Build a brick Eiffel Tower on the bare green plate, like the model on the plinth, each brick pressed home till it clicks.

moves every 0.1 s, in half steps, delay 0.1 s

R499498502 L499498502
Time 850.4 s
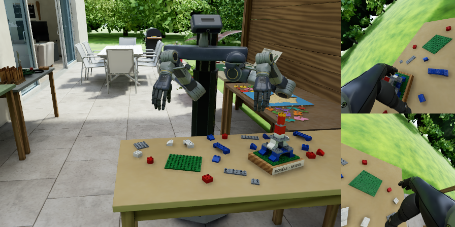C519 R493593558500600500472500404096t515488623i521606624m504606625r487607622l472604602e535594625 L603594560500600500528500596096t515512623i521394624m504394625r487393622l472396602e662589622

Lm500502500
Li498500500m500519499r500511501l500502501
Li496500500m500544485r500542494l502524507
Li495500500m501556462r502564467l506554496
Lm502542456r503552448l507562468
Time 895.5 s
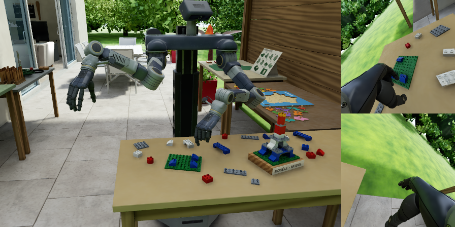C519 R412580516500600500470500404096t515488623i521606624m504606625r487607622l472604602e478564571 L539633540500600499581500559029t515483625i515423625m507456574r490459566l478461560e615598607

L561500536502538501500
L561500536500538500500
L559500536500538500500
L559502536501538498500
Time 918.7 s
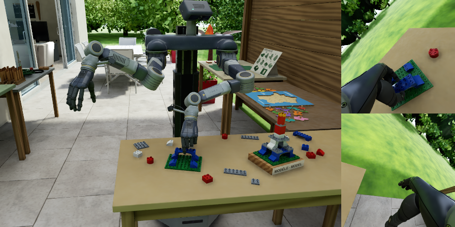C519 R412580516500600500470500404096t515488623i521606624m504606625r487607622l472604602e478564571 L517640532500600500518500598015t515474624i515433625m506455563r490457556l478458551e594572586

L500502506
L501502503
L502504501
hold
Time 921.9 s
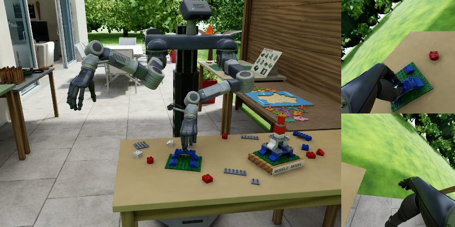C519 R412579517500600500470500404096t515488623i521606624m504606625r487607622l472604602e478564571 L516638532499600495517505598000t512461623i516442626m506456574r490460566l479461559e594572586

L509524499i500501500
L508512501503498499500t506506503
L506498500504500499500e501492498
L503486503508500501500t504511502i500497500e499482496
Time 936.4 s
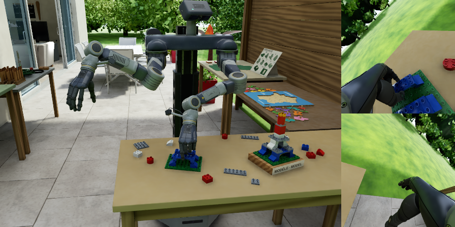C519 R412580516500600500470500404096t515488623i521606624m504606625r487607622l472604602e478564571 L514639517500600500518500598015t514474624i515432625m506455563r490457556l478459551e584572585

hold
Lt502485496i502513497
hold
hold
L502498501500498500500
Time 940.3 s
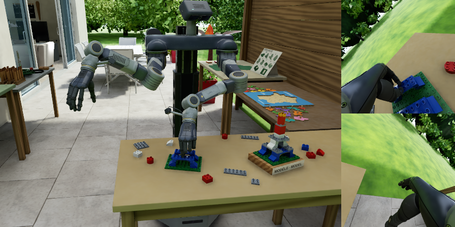C519 R412580516500600500470500404096t515488623i521606624m504606625r487607622l472604602e478564571 L514638516499600496516504599000t515459623i517447624m506456574r490460566l479461559e585571585

L502518501m500500498r500500498l500500498
L501522503t500496499i501504499m500500497r500500497
L501524503t500495498i501504498m500500497r500500497l501500497
L501528503t500494498i501505498m500500497r500500497
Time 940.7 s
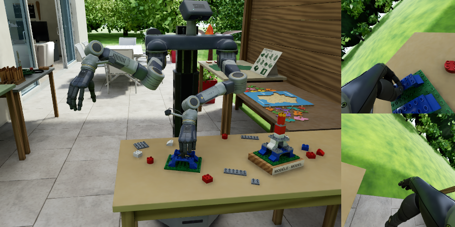C519 R412579517500600500471500404096t515488623i521606624m504606625r487607622l472604602e478564571 L513639516499600495516505599000t516459623i517448624m506456571r490460563l479461557e584573585

Lt501493498i501506498m500500497r500500497l501499498
Lt501493498i501507497m500500497l500500498
L504514501t501499500i500502499m500500497r500499498l500499498e496498499
L504502501i500501500
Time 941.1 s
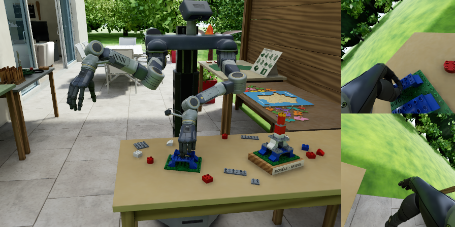C519 R412580517500600500470500404096t515488623i521606624m504606625r487607622l472604602e478564571 L513639516499600496516505599000t515458622i517448623m506456568r490460560l479460554e584572585

L504488501505500498500i500502500m501500500r500499500l500499500
L503476503509500499500m500500501
L501468503504500499500t500504501i500496501m500500502r500500502l500500502
L501472503t500515502i499485502m499500505r499500503
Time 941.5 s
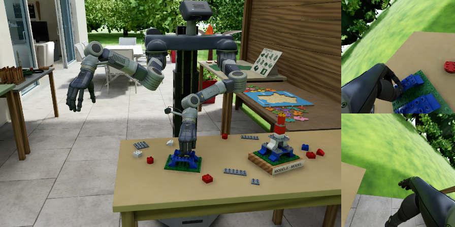C519 R412580516500600500470500404096t515488623i521606624m504606625r487607622l472604602e477564571 L514637516500600500516500599000t515460623i517447624m507456568r490459560l479459554e584571585

Lt499522502i498478501m500500505r499500504l501502504
Lt500519501i499481500m500500505
L501500503t500511500m500500502r500500502l500501503
Li500496500m500500501r500500502
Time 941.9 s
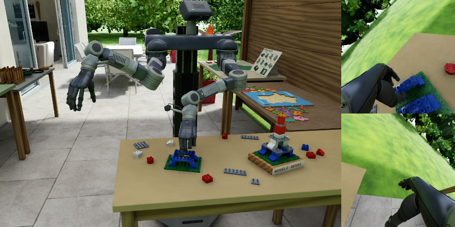C519 R412580516500600500470500404096t515488623i521606624m504606625r487607622l472604602e478564571 L514634516500600500516500599026t515481625i515425625m506456574r490459564l479461559e584569585

Ll500500501
hold
L501500503
hold
hold
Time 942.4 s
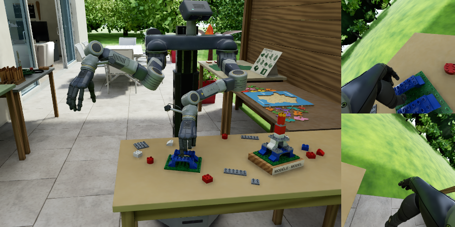C519 R412580516500600500470500404096t515488623i521606624m504606625r487607622l472604602e478564571 L513634516500600500516500599028t515483624i515424625m506456574r490459566l479461559e584569585

hold
L514486509500502500500
L528476516500506500500
L556476528500514500500e573488504
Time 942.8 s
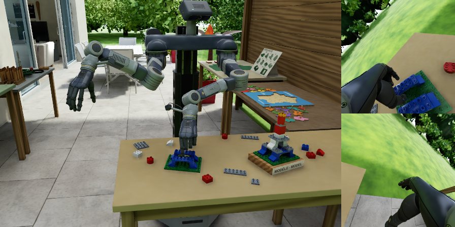C519 R412580516500600500470500404096t515488623i521606624m504606625r487607622l472604602e478564571 L516632518500600500518500598028t515483624i515424625m506456574r490459566l479461559e589568585

L579484541500520500500e601490514
L595492548500522500500e613498527
L598498552502524501500e615502540
L600502552502526501500e613504552
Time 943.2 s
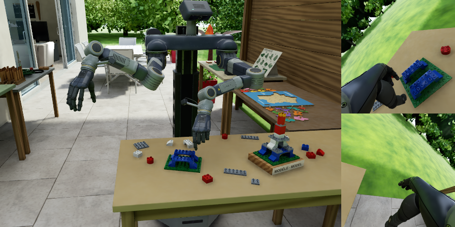C519 R412580516500600500471500404096t515488623i521606624m504606625r487607622l472604602e478564571 L535630527500600499534500594028t515483624i515424625m506456574r490459566l479461559e613567590

L600504554500526500500e606502561
L600504554500526500500e596498565
L600504552502524501500e587494571
L600504552502524501500e579492577
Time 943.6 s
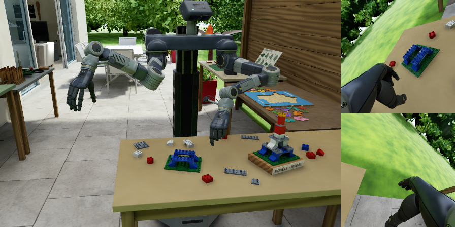C519 R412580516500600500471500404096t515488623i521606624m504606625r487607622l472604602e477564571 L557631538500600499551501586028t515483624i515424625m506456574r490459566l479461559e635567605

L600502552500526500500
L600504552501526498500
L598504552503526499500
L598504552502526501500
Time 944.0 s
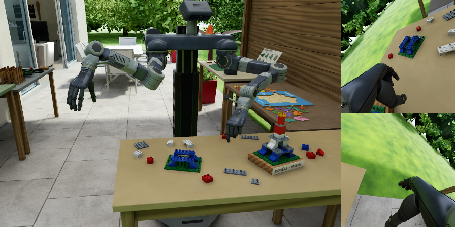C519 R412580516500600500471500404096t515488623i521606624m504606625r487607622l472604602e478564571 L579632549500600500567500575028t515483624i515424625m506456574r490459566l479461559e649566624

L598504552500526500500e533514586
L598504552500526500500
L598504552501526498500
L598504552501526498500e509518565
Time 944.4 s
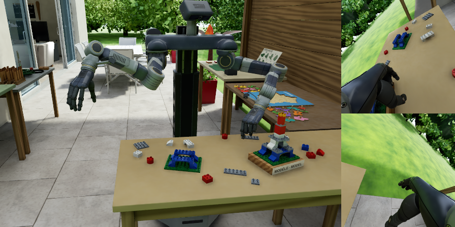C519 R412580516500600500470500404096t515488623i521606624m504606625r487607622l472604602e477564571 L600633560499600500579501561028t515483624i515424625m506456574r490459566l479461559e655571643

L598504552501526498500e506510555
L598504552500526500500e502510547
L598504552500526500500e501506539
L598504552501526498500e501500526
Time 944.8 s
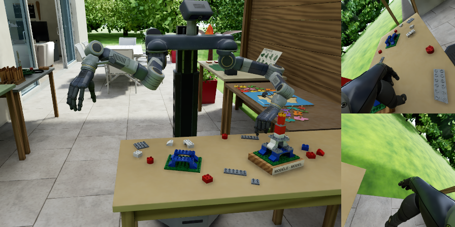C519 R412580516500600500470500404096t515488623i521606624m504606625r487607622l472604602e478564571 L622634571499600499589501545028t515483624i515424625m506456574r490459566l479461559e656573655

L598504552501526498500e502496520
L598504552501526498500e501494509
L597504551501526498500e502492501
L592506547501524498500e503492492
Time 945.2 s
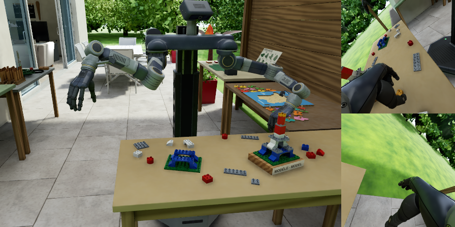C519 R412579516500600500470500404096t515488623i521606624m504606625r487607622l472604602e478564571 L641635580500600499596500529028t515483624i515424625m506456574r490459566l479461559e656573659

L582510544502522501500e501496485
L559518531502516501500e500498483
L534526518501510498500
L516520510
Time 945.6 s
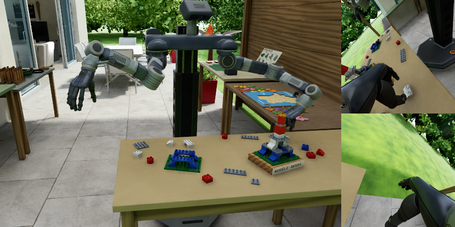C519 R412580516500600500470500404096t515488623i521606624m504606625r487607622l472604602e478564571 L657638588499600500599501516028t515483624i515424625m506456574r490459566l479461559e657572657

L503510503
L497504501
L497502501
hold
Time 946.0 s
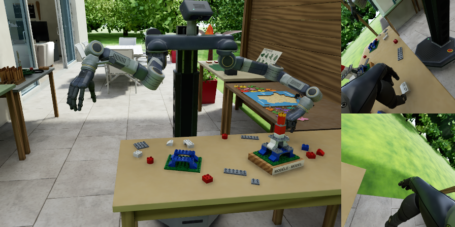C519 R412579516500600500470500404096t515488623i521606624m504606625r487607622l472604602e478564571 L658641589500600500599500514028t515483624i515424625m506456574r490459566l479461559e656573656

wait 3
L497498501
L496498501
hold
hold
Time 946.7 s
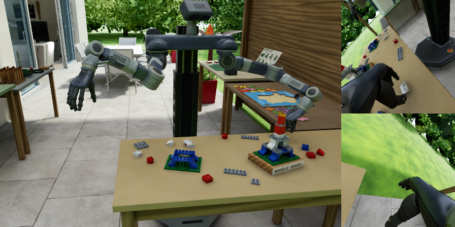C519 R412579516500600500470500404096t515488623i521606624m504606625r487607622l472604602e478564571 L658641588500600500599500514028t515483624i515424625m506456574r490459566l479461559e656573657

hold
L496510499500502500500
L493522495
L495528496
L497528501t500495500i500504500
